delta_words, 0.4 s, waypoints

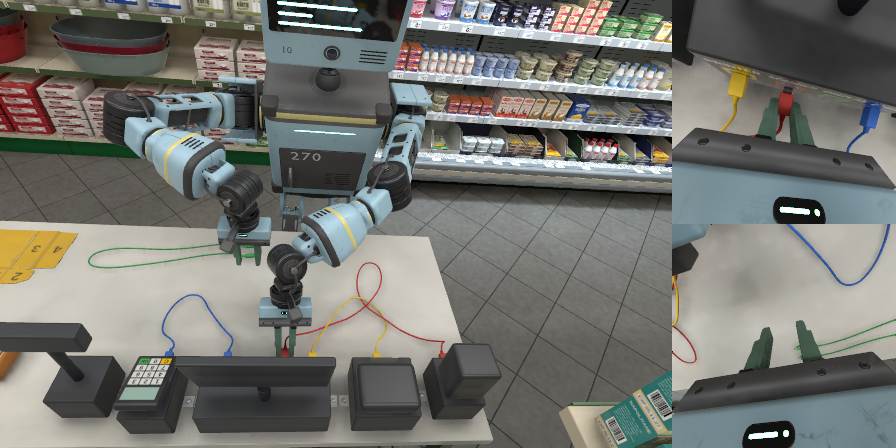R -151 664 564, 0 100 0, -100 0 -5, 34. L -45 758 385, 3 88 -48, -100 -1 -7, 17. Base. Camera 1665, 6 68 73, 100 -9 0

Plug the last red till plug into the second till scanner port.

R right 0 L near 14 tipaway 0 close 17 B500500500
